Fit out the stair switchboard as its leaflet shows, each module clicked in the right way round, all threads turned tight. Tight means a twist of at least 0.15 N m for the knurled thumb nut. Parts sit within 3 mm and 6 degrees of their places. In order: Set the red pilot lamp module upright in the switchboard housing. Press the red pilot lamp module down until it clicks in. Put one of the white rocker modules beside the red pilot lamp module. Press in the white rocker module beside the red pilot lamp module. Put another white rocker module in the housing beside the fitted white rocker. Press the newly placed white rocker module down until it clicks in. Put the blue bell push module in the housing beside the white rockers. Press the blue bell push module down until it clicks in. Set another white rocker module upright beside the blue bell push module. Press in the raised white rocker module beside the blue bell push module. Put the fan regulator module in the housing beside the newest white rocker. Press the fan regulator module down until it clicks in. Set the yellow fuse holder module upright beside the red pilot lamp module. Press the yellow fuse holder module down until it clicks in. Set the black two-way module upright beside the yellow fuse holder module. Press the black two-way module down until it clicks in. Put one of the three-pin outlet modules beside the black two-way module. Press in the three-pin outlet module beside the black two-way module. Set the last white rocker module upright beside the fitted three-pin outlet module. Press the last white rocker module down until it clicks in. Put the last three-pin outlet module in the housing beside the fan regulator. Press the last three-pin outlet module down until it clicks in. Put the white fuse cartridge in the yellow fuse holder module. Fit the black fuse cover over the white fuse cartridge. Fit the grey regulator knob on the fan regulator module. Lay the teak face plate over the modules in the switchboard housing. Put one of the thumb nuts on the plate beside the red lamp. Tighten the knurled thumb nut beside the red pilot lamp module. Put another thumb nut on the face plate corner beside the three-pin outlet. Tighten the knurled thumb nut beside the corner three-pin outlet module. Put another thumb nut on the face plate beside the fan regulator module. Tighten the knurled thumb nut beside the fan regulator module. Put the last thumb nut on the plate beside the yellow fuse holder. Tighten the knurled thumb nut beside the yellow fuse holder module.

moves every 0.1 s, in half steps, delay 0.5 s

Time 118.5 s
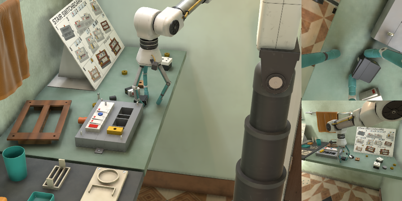C530 R498692589500600500404500529051t500469699i527517700m472518700e568591640

R493392495487516501500e517438528
R486414492465536502500i496498499m504498499
R475446493445556498500
R470474489431568495500m504498499
R466492489423572488500i495498500m505498500
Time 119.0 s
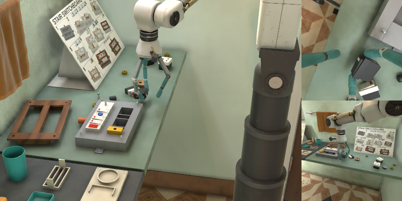C530 R498683589500600500404500529051t500469699i527517700m472517700e568588641

R461500489420572480500
R461506489418568473500
R460506487417564466500i495499499
R461508483418558458500m506499499
R460508481415552453500
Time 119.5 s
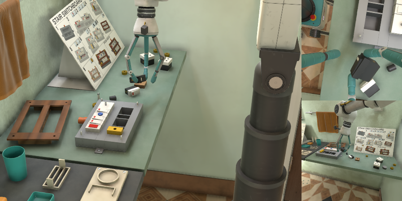C530 R493669585496595469419515557050t500469699i527516699m473515699e575576647

R461510479414544446500
R462510477413536443500i494499498
R468518477425526450500
R479532483449516465500
R491540490475506482500m507499498
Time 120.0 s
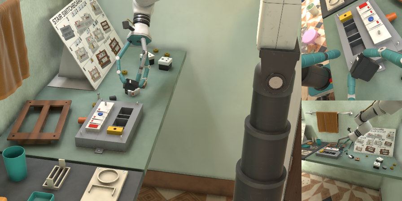C530 R484669580488563423461569562049t500469699i527515700m473515700e575580646

R500538494490502494500e475546460
R504528495e487532472
hold
Ri493500499
hold
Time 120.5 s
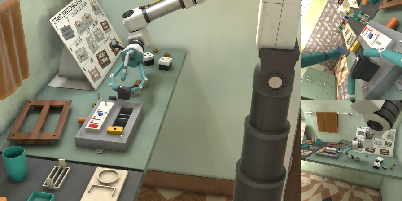C530 R477671575484520403501598520049t500469699i527515699m473515700e562600634

Rm507501499
hold
Rt500497500i496503500m504504499
Rt500493500i499506500m500506500
Rt500494500i500507500m499507500
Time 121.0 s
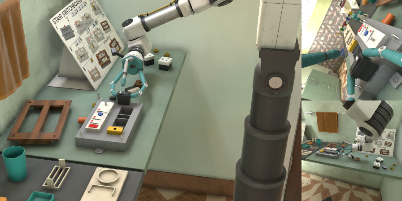C530 R477675575484517403503598517048t500469699i527514699m473514699e560606629

Ri501506500m498505500
Ri502503500m498503500
Ri502501500m498502500
Ri503498500m497499500
Rm498498500
Ri502498500
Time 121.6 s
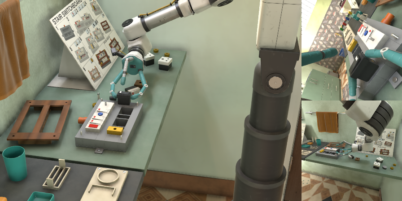C530 R477675575484517403503598517056t500463699i528519699m472518699e560606629

hold
R502496501
R504484517
R507468533
R507442533504500501500
R507428522509498505500t500502500i498498500m501498500
R506432507525494518500t500508500i493496500m506495500
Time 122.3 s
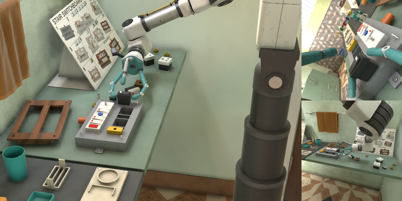C530 R477675575484518403503598517061t500463699i532519699m468519699e560606629

R504450495541488533500t500511500i490494500m509494500
R502468488553482542500t500503499i496498499m504498499
R501482485556478543500t500509498i488493497m512493497
R500488483556474543500t500503500i498499500m502499500
R500490483557472541500t500505500i494497500m505497500
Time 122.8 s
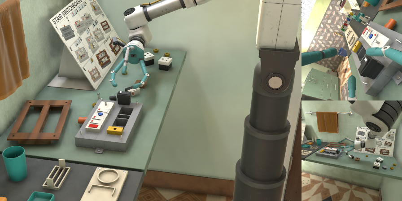C530 R477666581484521404501598521059t500464699i531518699m469518699e563601633

R500490483558468539500t500498501i504502502m497502502
R501490481557464537500
R501490481558460533500
R501492481557458530500
R501492481556454526500
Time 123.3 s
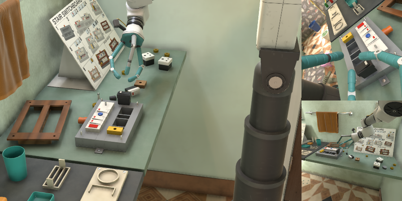C530 R478663579487552415468579553033t500476698i519511698m480511698e571588642

R502494479555452523500
R499494480555450519500e455504489
R500496478554448516500
R499496480553446512500
R500496478553446507500
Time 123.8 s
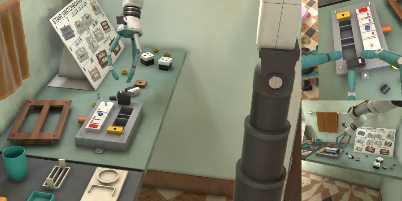C530 R478664578491580441435540565038t500475699i522513700m478513699e571582644

R500496478552446503500
R500498478549448500500
R499498485535464498500
R501498492518480498500
hold
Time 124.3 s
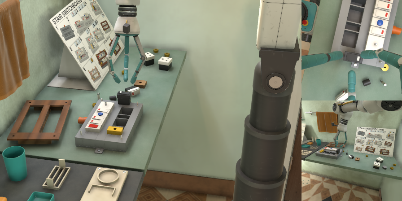C530 R479665576496596471412510547038t500475699i522513700m478513699e561584641

hold
hold
hold
R504520495500502500500
R507540494
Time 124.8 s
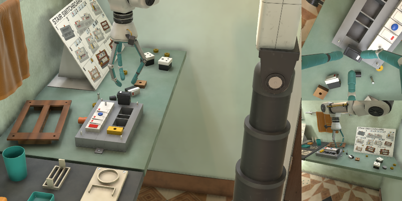C530 R479665575500600500401500517038t500475699i522513700m478513699e548588635

R507550494
R503544497500502500500
R501540496
R501534496
R501524496
hold
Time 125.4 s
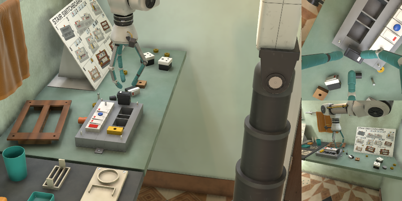C530 R479667575500600500401500517038t500475699i522513700m478513699e548589634

hold
Rt500502500i497499500m502499500
Rt500507500i496498500m507496500
Rt500509500i496498500m504498500
Rt500504500i496497500m504498500
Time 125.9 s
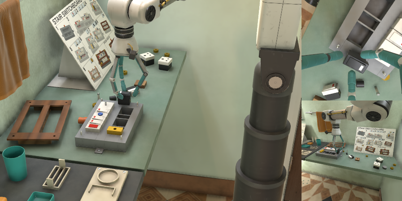C530 R479677575501600500402501518038t500475699i522513700m478513699e548593633

Rt500503500i496497500m504498500
Rt500499500i499500500m500499500
Rt500506498i492496497m507496497
Rt500512496i484491494m515492494
Rt500516495i479488492m520489492
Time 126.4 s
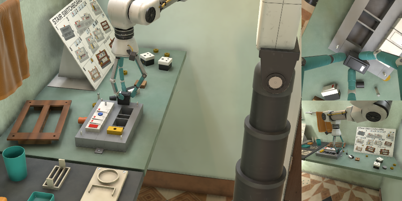C530 R479678575500600500402500518026t500482699i518511700m483510699e549593633

Ri480489492
Rm520489492
hold
hold
R501468481
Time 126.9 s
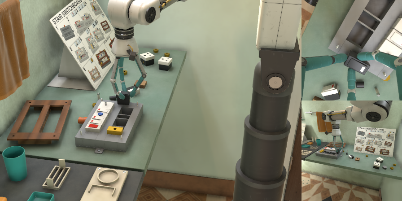C530 R479678575500600500402500518022t500484698i516509699m485508699e549593633

R499442459e477486498
R494442416501502503500e454502476
R491466377e434524449
R490486348501504503500e420542424
R489496344
R491510366499504502500
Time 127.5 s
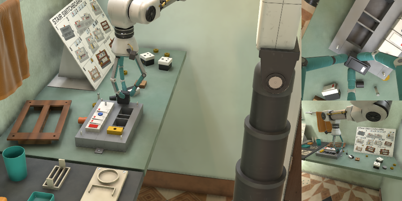C530 R479675573500600500402500518020t500486698i515509699m485508699e548593632

R494520399
R499520442499502502500t500512496i480490492m520490492
hold
hold
hold
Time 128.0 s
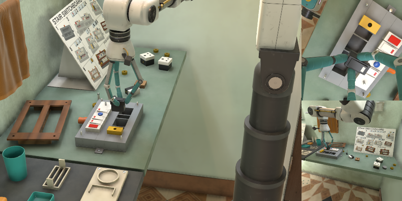C530 R477670550499600501402499520020t500486698i515509699m485508699e534598621

R501498498
hold
hold
hold
R501498496
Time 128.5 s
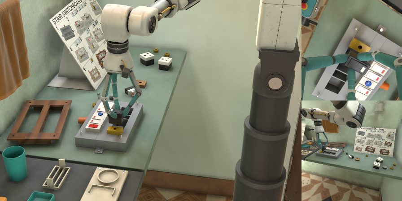C530 R476673537498600500402498521020t500486698i515509699m485508699e528603612

Rm521491492
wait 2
R505510498503500499500
R508520497505502498500
R508528497
R503528497
R501528498i479491492
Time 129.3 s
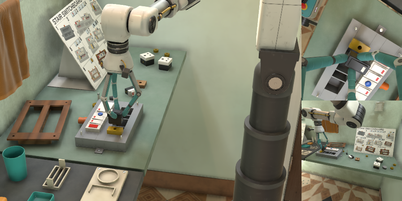C530 R476673536498600500402498521020t500486698i515509699m485509699e528603612

R501524498
R503516497
R503508497
hold
hold
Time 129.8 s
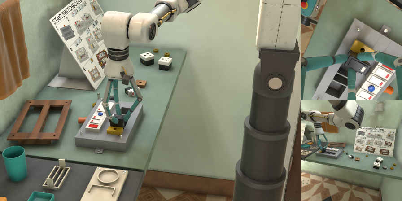C530 R477677537499600502402499522020t500486698i515509699m485509699e528605610

Rt500509497i484493494m516493494
Rt500503499i495498498m505498498
Rt500499500i501500500m499500500
Rt500499500i501501500m499501500
Rt500498500i501501500m499501500
Rt500498500i501501500m498501500
Rt500496500i503502500m497502500
R501498498
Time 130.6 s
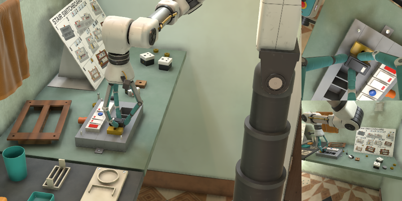C530 R477680536499600502402498522022t500485698i516510699m484509699e529606610

Rt500496500
Rt500497501
Rt500497501m499501501
Rt500498501
R501496498
R501488498498500499500t500499500
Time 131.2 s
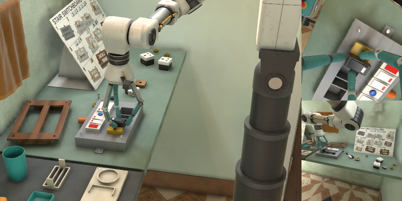C530 R477681537499600502402499522030t500480698i520512699m481511699e529606610

R501476498496500499500t500499500i501500500
R501470498
R498470499
R484478502499500497500
R467488507e483482500
R456496509
R454500508
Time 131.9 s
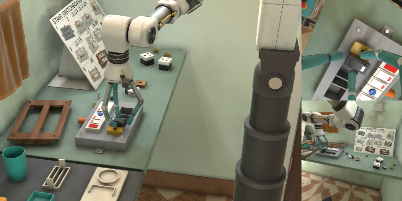C530 R476679537499600501402499522035t500476699i521512699m479512700e529606610

R470510506
R486518503
R497524501
R502528501
R500530500
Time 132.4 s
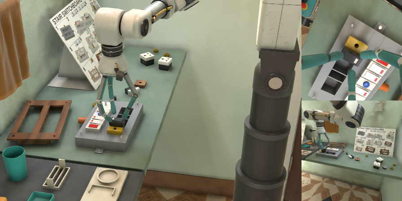C530 R472675538501600500402501522036t500476699i521512699m479512700e527603610

R503532499
R503530499t500500502
R503522499501500503500
hold
hold
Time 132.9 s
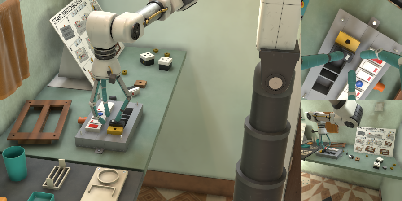C530 R468679539501600500402501522036t500476699i521512699m479512700e525603609

hold
R500498500t500500502
R503478503
R509462521
R520450544501502503500t500498500i501501501m498501500
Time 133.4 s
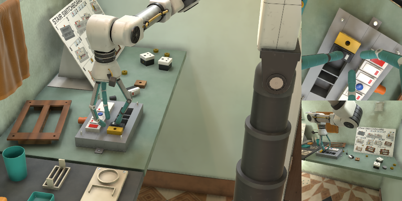C530 R468681539501600500402501521036t500476699i521512699m479512700e526604608

R535460582501504503500t500493499i506504500m493504500e549466574
R547478612500506500500t500487499i511507500m489506500e573462590
R553492631500506500500t500488499i511506500m490506500e591458597
R555496637500506500500e599456594
R556498639500506500500e604450587
R556498639501506498500
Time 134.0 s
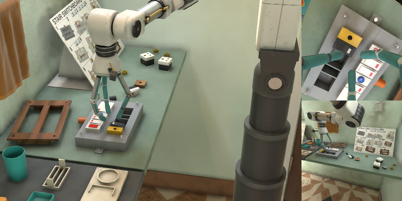C530 R469676542501600500402501522037t500475701i522512699m479512700e527602612

R554496638501506498500
R555496637500506500500
R554496638502506501500
R556498639502506501500
R556496639501506498500
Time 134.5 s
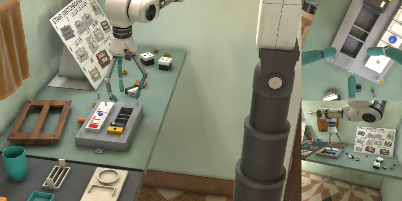C530 R478673566500600500403500526064t500461700i534519700m467519700e546593631

R556496639501506498500
R554496638500506500500
R554498638500506500500
R554496638502506501500
R554496638502506501500
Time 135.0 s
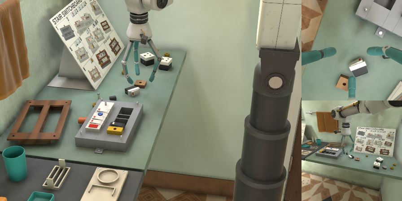C530 R491673600500600500405500530065t500461700i534519700m467519700e568580644

R556496639502506501500
R554496634500506500500
R547496617500506500500
R536496591
R522496555
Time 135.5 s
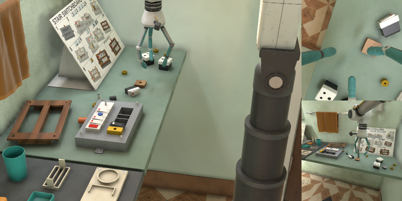C530 R503673630500600500406500535065t500461700i534519700m467519700e586566649

hold
R505496504
hold
hold
hold
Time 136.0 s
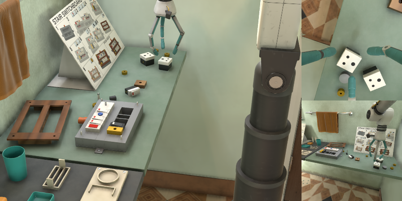C530 R513673656500600500408500538065t500461700i534519700m467519700e595557650

R501514498
R501532498
R499544497
R499548497
R500546496
R501544498
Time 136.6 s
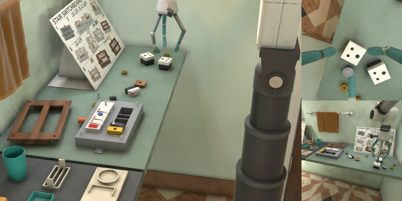C530 R515673661500600500408500539065t500461700i534519700m467519700e595556650

R501530496
hold
hold
Rt500503500i497499500m502498500
Rt500509500i492496500m507495500
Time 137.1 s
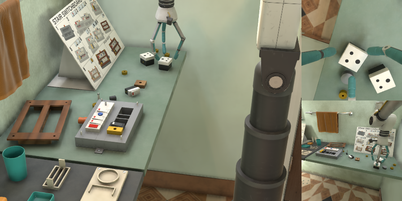C530 R514682661500600500408500539065t500461700i534519700m467519700e592561650

Rt500512500i489494500m510494500
Rt500507500i494497500m505497500
Rt500503499i494497498m506497498
Rt500507497i486493495m515493495
Rt500514495i477488492m524488492
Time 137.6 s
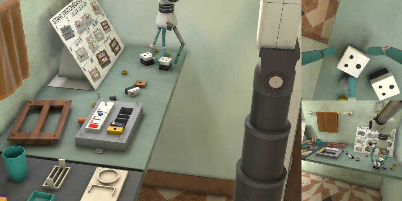C530 R514686661500600500408500539064t500461700i533519700m467519700e591563650

Rt500515495i476488492m524488492
Rt500513497m524489493
Rt500512497i476489493
hold
R501498498
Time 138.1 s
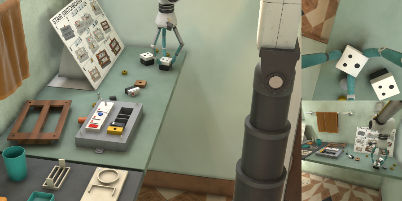C530 R514686661500600500408500539046t500473699i527514699m472514699e591563650

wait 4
R501464496
R500430494i475490493m525489493
R494406476
R488408448
R471434408500496500500
R460464375500494500500
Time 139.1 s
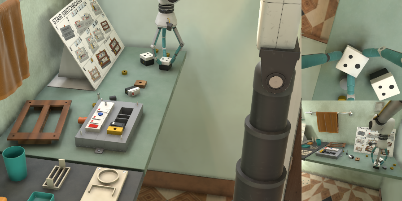C530 R514686661500600500408500539044t500475698i527513699m473513699e591563650

R452488355500492500500e460536500
R451496348500494500500e449544498
R451498348500494500500
R452498347500494500500
R453498347499492502500t500511497i475490492m526490492
